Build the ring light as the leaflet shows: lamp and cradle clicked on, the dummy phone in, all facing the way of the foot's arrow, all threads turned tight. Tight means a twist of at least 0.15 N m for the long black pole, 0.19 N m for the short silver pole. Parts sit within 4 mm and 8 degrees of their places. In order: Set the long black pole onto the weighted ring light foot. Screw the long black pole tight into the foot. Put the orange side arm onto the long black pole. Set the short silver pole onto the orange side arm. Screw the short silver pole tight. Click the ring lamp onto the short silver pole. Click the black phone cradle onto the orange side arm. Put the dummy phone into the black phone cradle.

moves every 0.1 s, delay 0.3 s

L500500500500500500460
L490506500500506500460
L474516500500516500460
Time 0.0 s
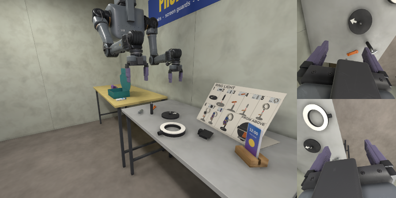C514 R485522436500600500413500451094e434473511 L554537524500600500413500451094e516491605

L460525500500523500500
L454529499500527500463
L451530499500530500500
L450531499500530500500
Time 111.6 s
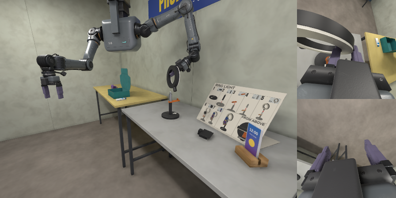C514 R354546452500600500403500526094e370497541 L538517508416555503475457586031e572403528

L499509504505500501500
L500505501
hold
hold
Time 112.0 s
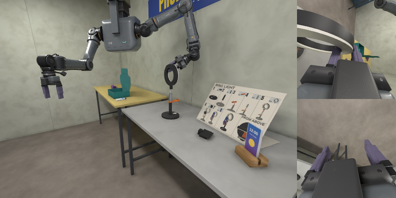C514 R354546453500600500403500526094e370497541 L537511518412544515472424559031e572402531

hold
L500501499500499500500
L499503498500498501500
L499505498499497502500
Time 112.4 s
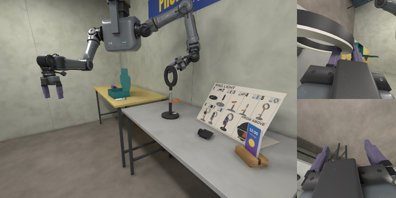C514 R354546452500600500403500526094e370497541 L537512519412544516473423558031e573403531

L500505499
L500505499
L500504499
L500505500
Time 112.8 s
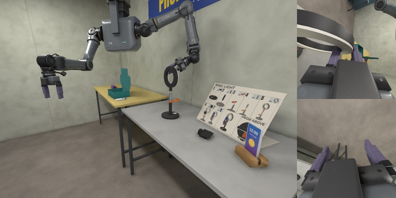C514 R354546452500600500403500526094e370497541 L537514518410542513472423558031e574405532

L500505500
L500505500
L500505500
L500505500
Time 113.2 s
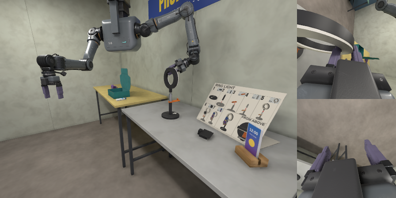C514 R354546452500600500403500526094e370497541 L537516518410542513472423558031e575408532

L500505500
L500505500
hold
L500500500
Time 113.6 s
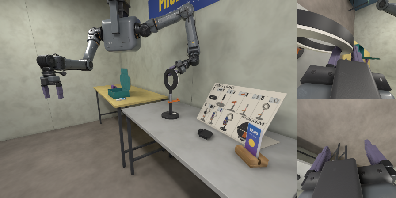C514 R354546452500600500403500526094e370497541 L537519518410542513472423558031e575410532

hold
hold
hold
hold
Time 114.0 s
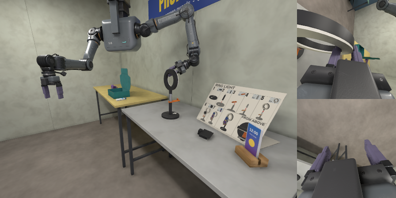C514 R354546452500600500403500526094e370497541 L537519518410542513472423558031e576410532

hold
L500501500
L500503500
L500504500
L500506500
L500507500
L500508499
L499500500500500500500
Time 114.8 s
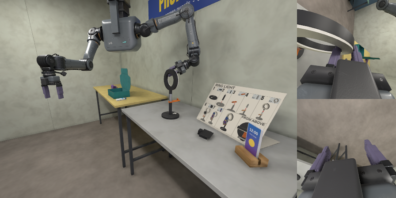C514 R354546452500600500403500526094e370497541 L537519518410542513473423558031e576411532

L499500500500499499500
hold
hold
hold
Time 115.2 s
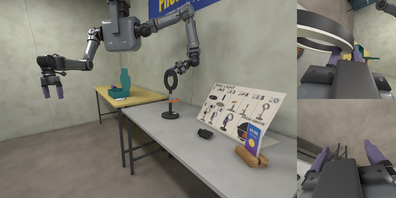C514 R354546452500600500403500526094e370497541 L537519518410541513473423558031e576411532

hold
L500500499500500499500
L500499499
L501499500
hold
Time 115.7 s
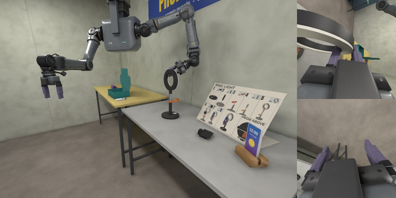C514 R354546452500600500403500526094e370497541 L537519518410541513473423558031e576411532

hold
L500499500500500499518
hold
hold
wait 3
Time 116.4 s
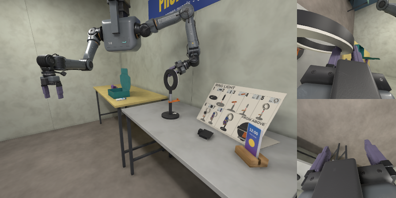C514 R354546452500600500403500526094e370497541 L537519518410542513473423558032e576411532

hold
hold
L514494498
L527488496
L531485495
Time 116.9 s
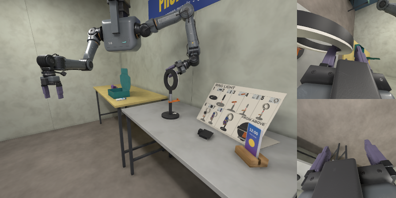C514 R354546452500600500403500526094e370497541 L537519518410542513472423558049e576410532

L527487495
L516492497
L505498500
hold
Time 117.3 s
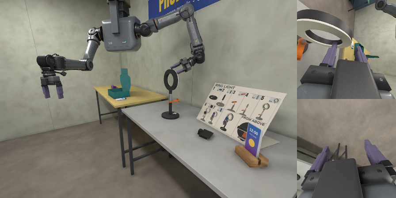C514 R354546452500600500403500526094e370497541 L548514516410543513472423558049e576409535

hold
B500501499
B503508494
B509521483
B515534472
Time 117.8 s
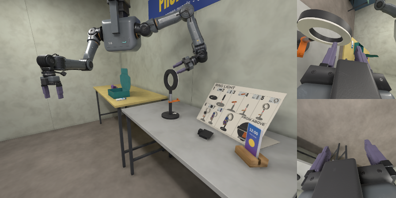C514 R354546452500600500403500526094e370497541 L550513516410542513472423558049e577409537

B519544464
B521549460
B521549460
B519543465
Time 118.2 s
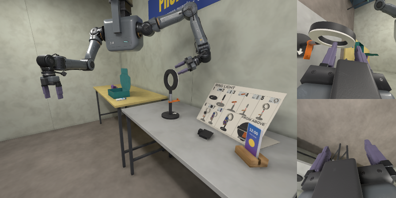C514 R354546451500600500405500531094e375497539 L554513505411542517475423559049e581409524

B515533473
B509520483
B503509492
B502511491
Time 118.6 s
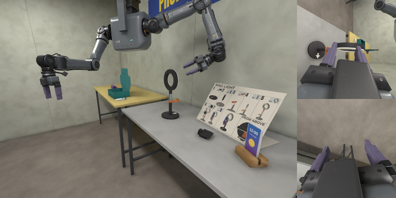C514 R357546447500600500409500542094e388497533 L561512477414542528482423562049e591409493

B504523481
B507538470
B510549463
B511554459
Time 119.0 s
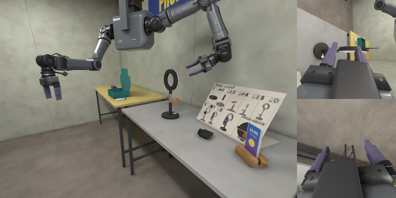C514 R357546448500600500411500546094e392497530 L562513469415542532485423562049e593409483

B511552460
B510545465
B507533473
B504519485
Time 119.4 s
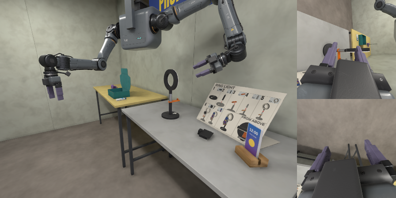C514 R361546447500600500416500555094e405497526 L568513446419542540492423563049e599409457

hold
hold
hold
hold
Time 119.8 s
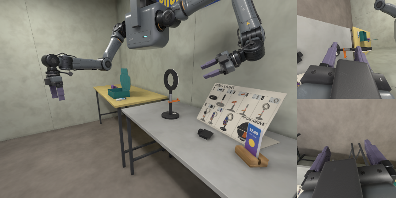C514 R365546446500600500421500562094e414497522 L570512427423542547497423564049e602409436

hold
hold
L501517511500500500540
L502536522500500500540
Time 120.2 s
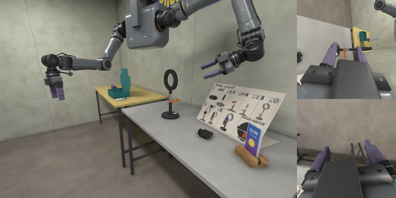C514 R364546446500600500421500562094e414497522 L570513428422542547497423564049e602409437

L503548526499501500540
L505554523496502501540
L506558515490506501534
L506560507485510502500
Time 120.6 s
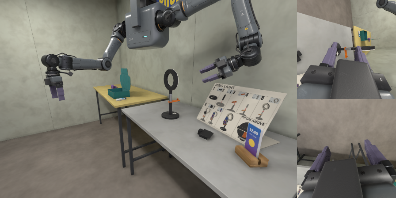C514 R364546446500600500421500562094e414497522 L570520433422542547497423564049e603414435

L507553500480513503500
L507544498476517504500
L507539495474519504500
L506539489474522504500
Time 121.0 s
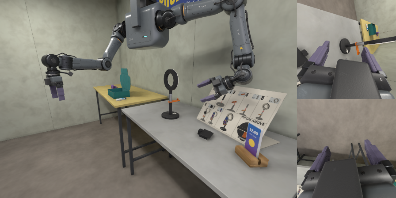C514 R364546446500600500421500562094e414497522 L573546440425546548505433574089e605433435

L506541485474524504500
L506543481474525505500
L508548477475527505500
L506544479481522503500
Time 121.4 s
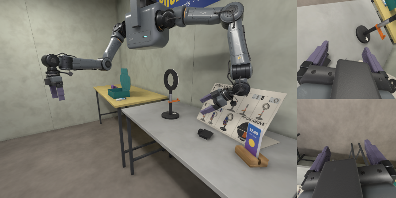C514 R364546446500600500421500562094e414497522 L576565438435560547532465588094e605448439

L501532487490511501500
L501520496
L501510499499501500500
L501504499
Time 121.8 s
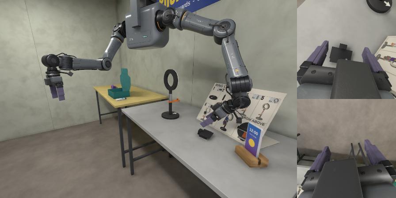C514 R364546446500600500421500562094e414497522 L579585429447572546564498577094e596466437

hold
hold
hold
L499509499
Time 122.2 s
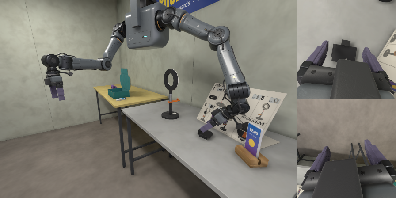C514 R364546446500600500421500562094e414497522 L579590428449573545566500575094e591471436

L499519500
L497522501500500499500
L498519500500500499497
L500512499
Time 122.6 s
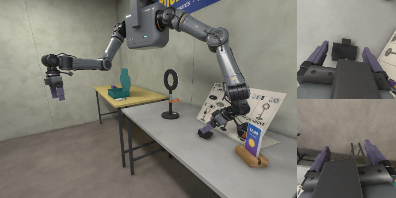C514 R365546446500600500421500562094e414497522 L579593428449573545566500575094e590473436

L500505500
L501502500
hold
L499500500
